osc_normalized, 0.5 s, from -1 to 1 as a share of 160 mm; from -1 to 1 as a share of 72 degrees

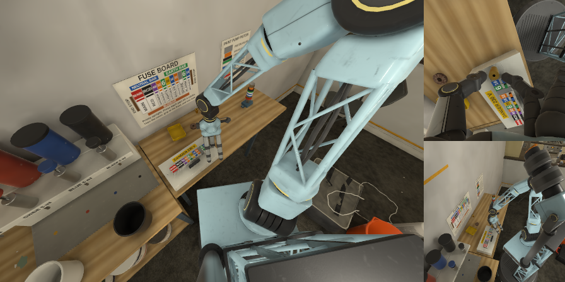R 442 140 109, 0 0 -100, -100 -6 0, 31, tips 0 -28 176, 30 125 157, 0 26 178, -30 125 157. Camera 10 193 756, 55 -8 -83, -15 -99 0

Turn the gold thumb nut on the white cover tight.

[-0.005, 0.008, -0.020, 0.000, 0.000, 0.000, 0.74, 0.000, 0.037, 0.000, 0.000, 0.000, 0.000, 0.000, -0.029, 0.001, 0.000, 0.000, 0.000]
